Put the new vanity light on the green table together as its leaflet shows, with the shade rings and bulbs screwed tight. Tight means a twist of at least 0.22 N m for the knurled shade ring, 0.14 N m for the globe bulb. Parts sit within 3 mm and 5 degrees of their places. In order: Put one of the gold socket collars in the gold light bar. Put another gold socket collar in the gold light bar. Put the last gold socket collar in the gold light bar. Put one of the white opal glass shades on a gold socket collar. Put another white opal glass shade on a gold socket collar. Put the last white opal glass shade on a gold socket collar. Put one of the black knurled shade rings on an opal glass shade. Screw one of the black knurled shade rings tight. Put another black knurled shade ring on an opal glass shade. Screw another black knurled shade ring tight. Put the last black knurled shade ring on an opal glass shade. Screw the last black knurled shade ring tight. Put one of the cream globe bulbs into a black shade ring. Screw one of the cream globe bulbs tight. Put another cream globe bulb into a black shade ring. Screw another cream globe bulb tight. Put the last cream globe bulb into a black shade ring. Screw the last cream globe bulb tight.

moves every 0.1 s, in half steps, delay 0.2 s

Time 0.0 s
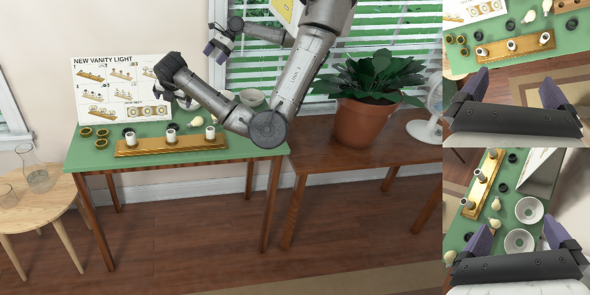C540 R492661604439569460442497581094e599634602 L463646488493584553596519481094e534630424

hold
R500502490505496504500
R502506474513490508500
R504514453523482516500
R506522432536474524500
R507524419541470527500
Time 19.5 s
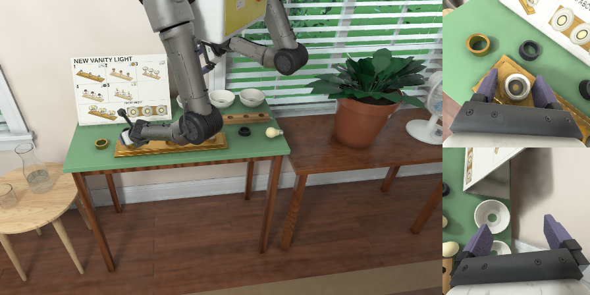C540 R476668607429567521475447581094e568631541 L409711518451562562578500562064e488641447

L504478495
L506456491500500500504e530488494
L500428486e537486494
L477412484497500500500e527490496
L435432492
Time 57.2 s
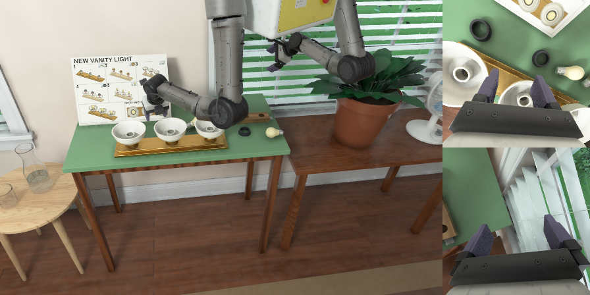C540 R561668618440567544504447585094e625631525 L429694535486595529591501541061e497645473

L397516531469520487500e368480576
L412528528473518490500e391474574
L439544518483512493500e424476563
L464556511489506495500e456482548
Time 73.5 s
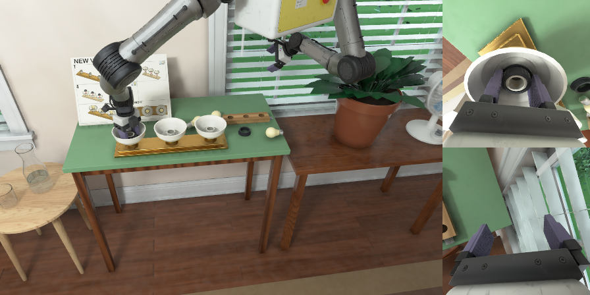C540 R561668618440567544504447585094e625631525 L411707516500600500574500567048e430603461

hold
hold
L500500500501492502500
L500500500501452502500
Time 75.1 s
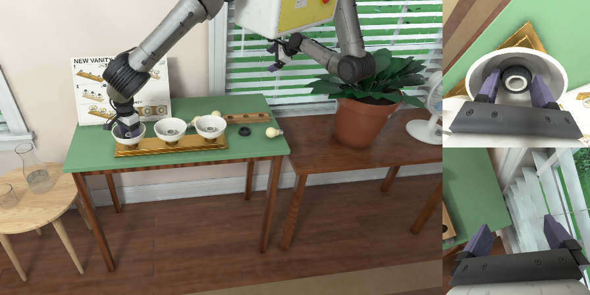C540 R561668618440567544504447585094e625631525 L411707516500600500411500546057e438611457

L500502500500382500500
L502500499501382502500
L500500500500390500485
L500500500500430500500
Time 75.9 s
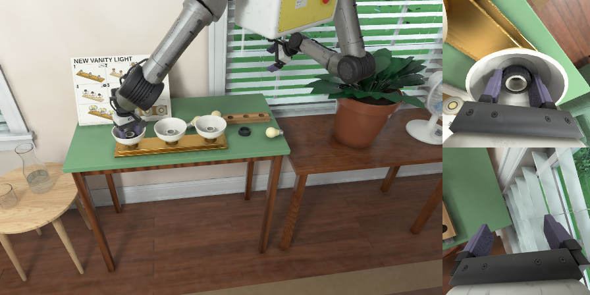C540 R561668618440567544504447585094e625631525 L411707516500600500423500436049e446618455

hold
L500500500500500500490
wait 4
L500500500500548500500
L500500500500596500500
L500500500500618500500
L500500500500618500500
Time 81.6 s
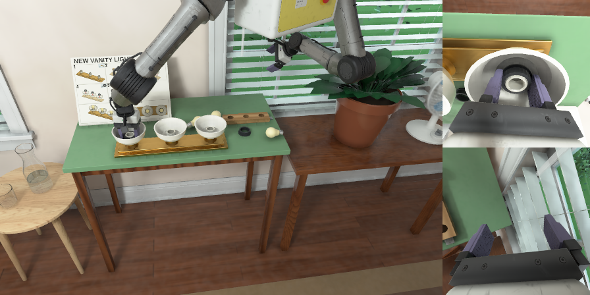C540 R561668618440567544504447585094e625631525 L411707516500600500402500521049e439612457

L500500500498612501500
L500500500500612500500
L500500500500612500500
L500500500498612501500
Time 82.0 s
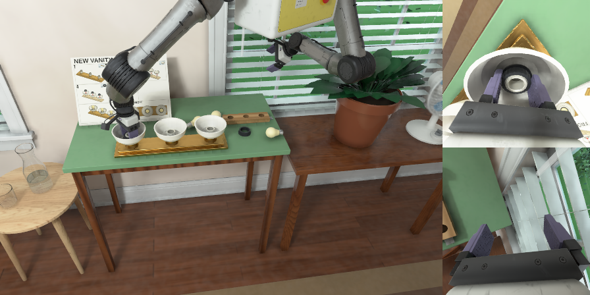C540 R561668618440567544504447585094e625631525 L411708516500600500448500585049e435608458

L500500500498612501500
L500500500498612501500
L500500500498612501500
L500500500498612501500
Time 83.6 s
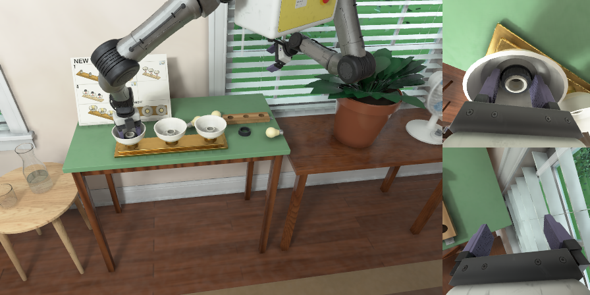C540 R561668618440567544504447585094e625631525 L411708516500600500588500548057e429603462

L506422501500496500500
L518402505500488500510
L552414515500464500500
L590444524500440500500
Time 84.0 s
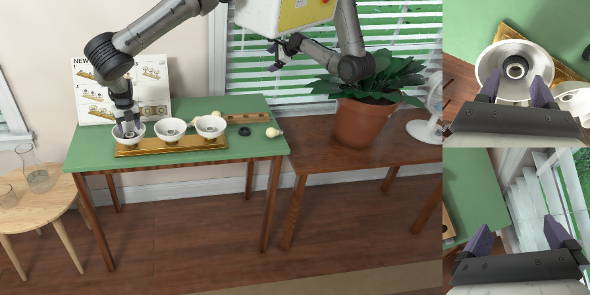C540 R561668618440567544504447585094e625631525 L412693516499600500586501551057e426593456

L618474532502424499500
L626492534502418499500
L627502535502416499500
L627502535499416498500
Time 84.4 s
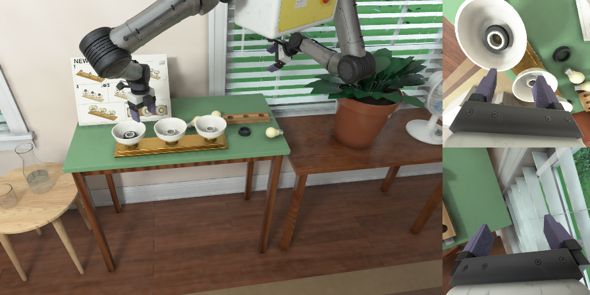C540 R561668618440567544504447585094e625631525 L434685522499600500551500586067e428594453

L627502535499416498500
L626502534500416500500e562588512
L626502534502414499500
L626502534502414499500
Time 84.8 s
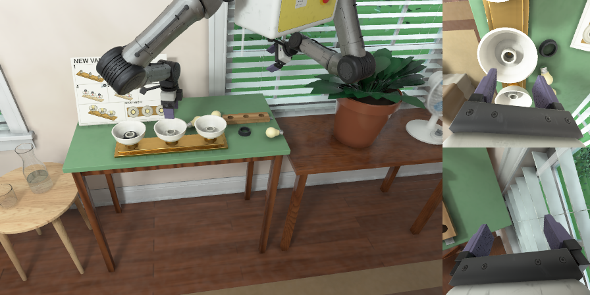C540 R561668618440567544504447585094e625631525 L460685529499600500493500600067e438610456

L625502535500416500500
L627500535500416500500
L627500535500416500500
L626500534500416500500
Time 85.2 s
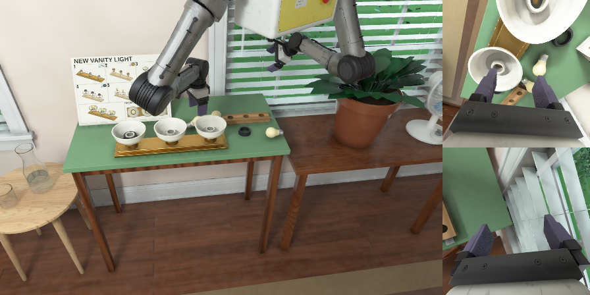C540 R561668618440567544504447585094e625631525 L486686536499600500437500578067e458629460

L623502533500416500500
L623504533500416500500
L617516530500422500500
L604530527500432500500
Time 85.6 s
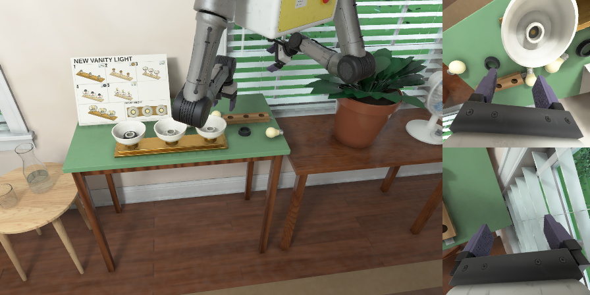C540 R561668618440567544504447585094e625631525 L512686542499600500404500527067e488642464

L575548520500450500500
L548562513502468499500
L523570508503482500500
L510572503
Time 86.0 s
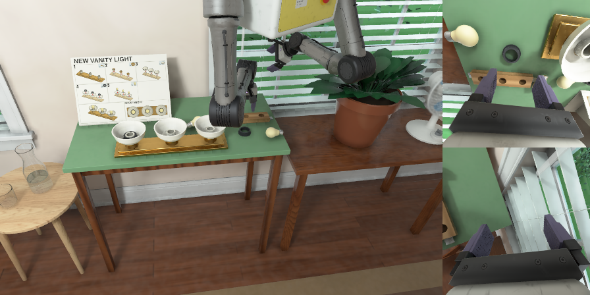C540 R561668618440567544504447585094e625631525 L530695547500600500401500489067e510644468

L503566500500498500500
L500552500
L500528500
L498510501
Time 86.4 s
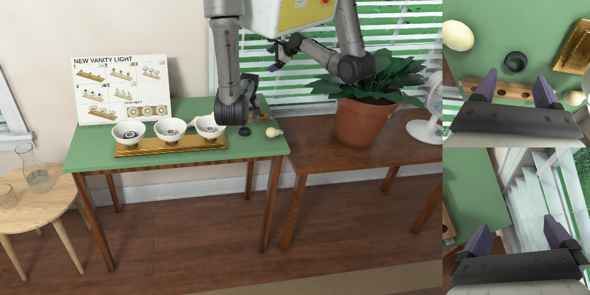C540 R561668618440567544504447585094e625631525 L531709547499600500401499485067e511644470

hold
hold
L500514500
L500530500
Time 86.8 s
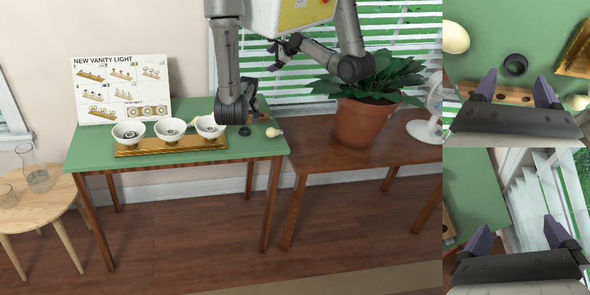C540 R561668618440567544504447585094e625631525 L531710547499600500401499485067e511644470

L500540500
L500542500
L500538500
L500532500502500499475
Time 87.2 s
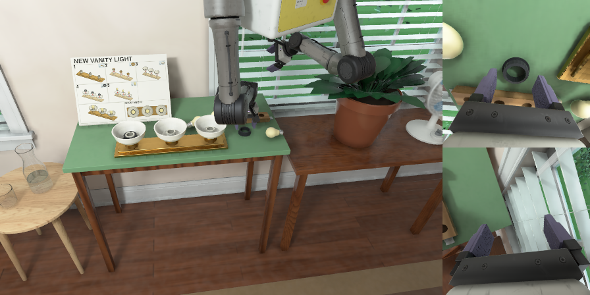C540 R561668618440567544504447585094e625631525 L531718547499600500401499485067e511645473

L500518500
hold
L500500500
hold
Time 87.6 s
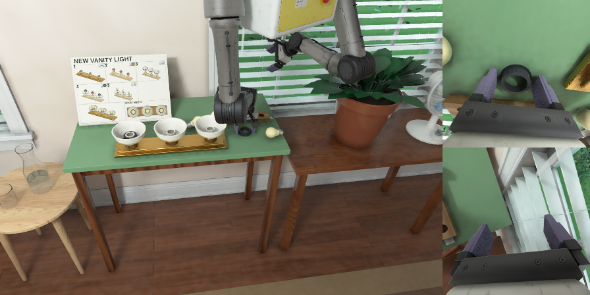C540 R561668618440567544504447585094e625631525 L531722547500600501401500485067e511645474

hold
hold
hold
hold
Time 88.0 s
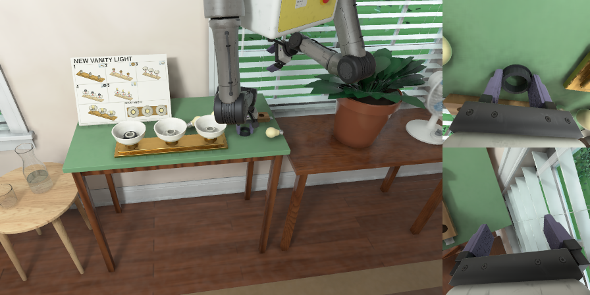C540 R561668618440567544504447585094e625631525 L531722547500600501401500485049e511645474

L500500500500500500492
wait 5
L500478500
L500452500
L500422500
L496400498498496501500
L478388493497478500500
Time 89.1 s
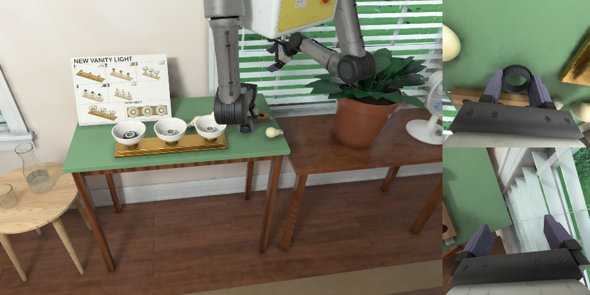C540 R561668618440567544504447585094e625631525 L531713547500600501401500485049e511644471

L455394485499456498500
L424420475500428500500
L401452467498406501500
L389478463498394501500
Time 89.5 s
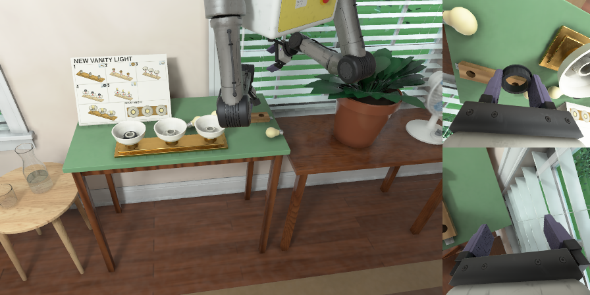C540 R561668618440567544504447585094e625631525 L522692545501600501410501457049e515641463

L386492463498392501500e540486484
L386498463500392503500e539492500
L386500463500392503500
L388500462498392501500
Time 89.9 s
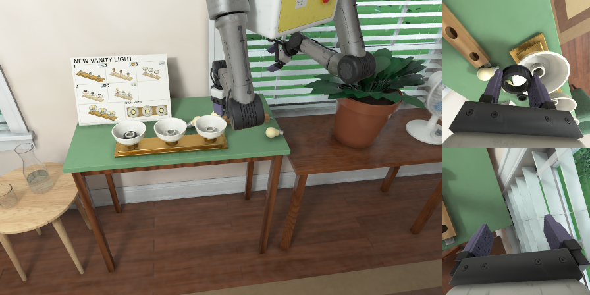C540 R561668618440567544504447585094e625631525 L499689537501600500464500407049e523638459

L388498462498392501500
L386498463498392501500
L386500463500390503500e506520574
L387502464500392503500e490522580
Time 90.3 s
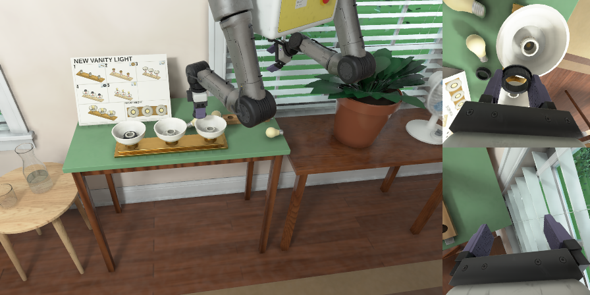C540 R561668618440567544504447585094e625631525 L476688530501600500539500408049e530640469

L394506464498398501500e477522582
L420528473498422501500
L449552482498450501500
L477558492498476501500
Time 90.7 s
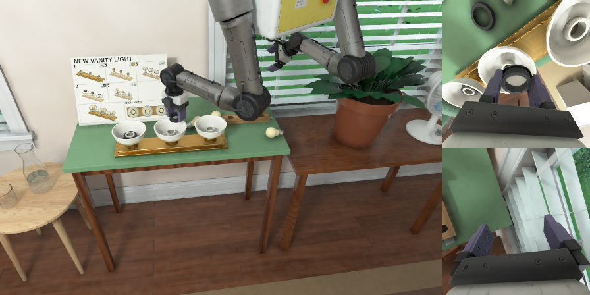C540 R560668618440567544504447585094e625631525 L455691523500600500589500454049e527644484

L492550496
L499530498
hold
hold
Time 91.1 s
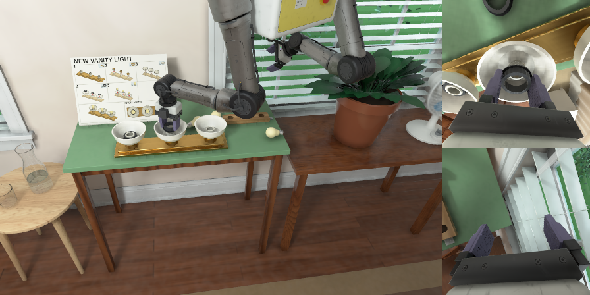C540 R561668618440567544504447585094e625631525 L452700522500600499593500463049e525645487

hold
L501504502
L501508502
L501510502
L500512500
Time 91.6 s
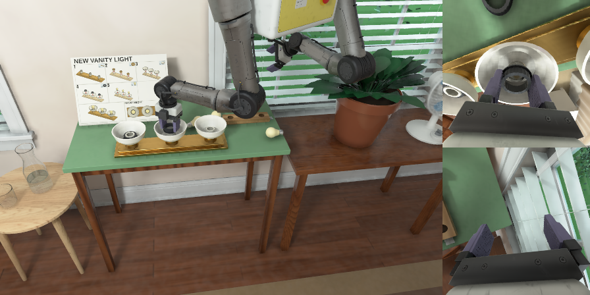C540 R561668618440567544504447585094e625631525 L452701522500600499593500463049e525645488

L500516500
L500516500
L500514500
L500512500
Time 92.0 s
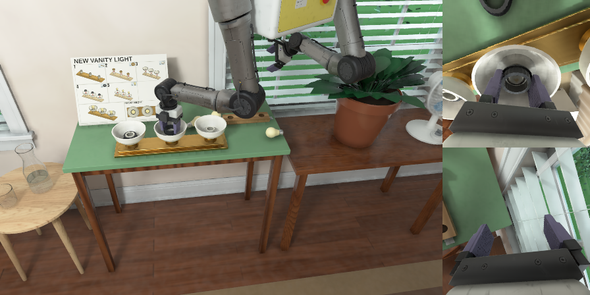C540 R561668618440567544504447585094e625631525 L452704522500600499593500463049e525645488

hold
hold
L500504500501548502500
L500504500501596502500e455498415
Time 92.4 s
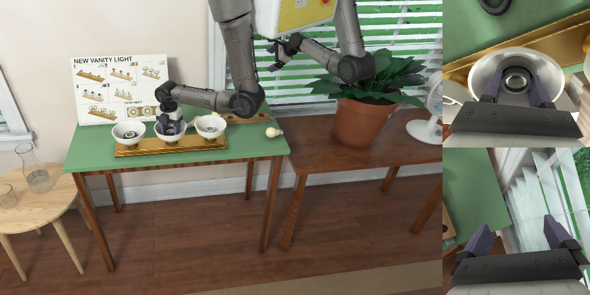C540 R561668618440567544504447585094e625631525 L452706522500600499593500463049e525645488

L500504500500620500500
L500504500500622500500
L500504500500622500500
L501504502500622500500
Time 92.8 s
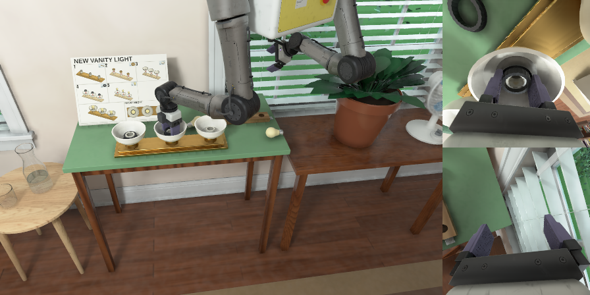C540 R561668618440567544504447585094e625631525 L452706522499600499552500414049e513644470

L501504502501622502500
L501504502501622502500
L501504502500620500500
L501504502500622500500
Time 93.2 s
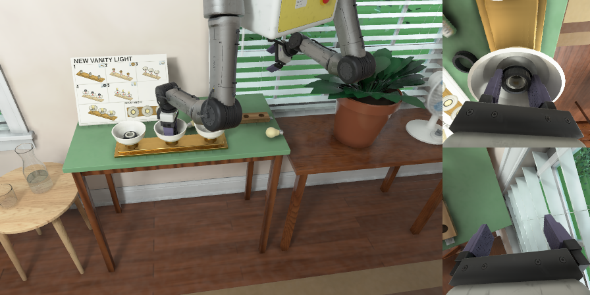C540 R561668618440567544504448585094e625631525 L452706522499600501468500405049e496639455

L501504502500622500500
L501504502500622500500
L501504502501620502500
L501504502501620502500
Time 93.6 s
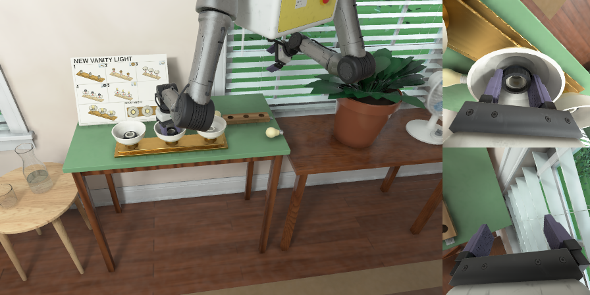C540 R561668618440567544504447585094e625631525 L452706522500600501407500463049e475631448

L501504502501622502500
L501504502500622503500
L501504502500622503500
L501504502501622502500
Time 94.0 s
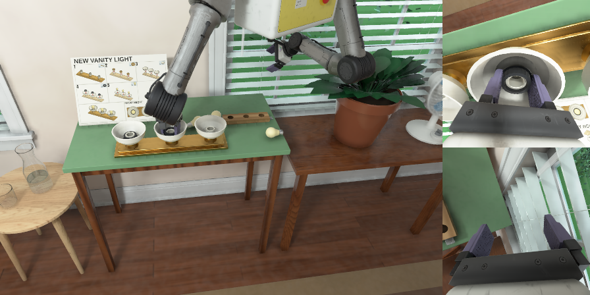C540 R560668618440567544504447585094e625631525 L452706522501600502411500546049e458623449

L501504502501622502500
L501504502501622502500
L501504502501622502500e462478519
L501504502501622502500
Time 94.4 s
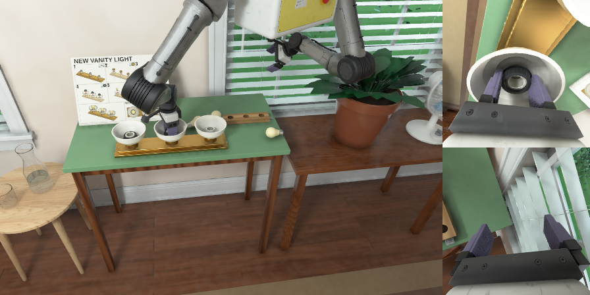C540 R561668618440567544504447585094e625631525 L452706522501600500478500598049e446616453

L501504502503622500500
L501504502500622500500
L501504502500620500500
L501504502502620499500
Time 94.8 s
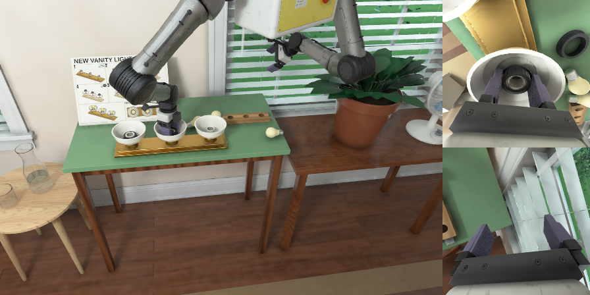C540 R561668618440567544504447585094e625631525 L452706522501600500560500580049e438612458

L501504502500622500500
L501504502500614500510
L501504502500574500509e490494510
L500504500500530500500
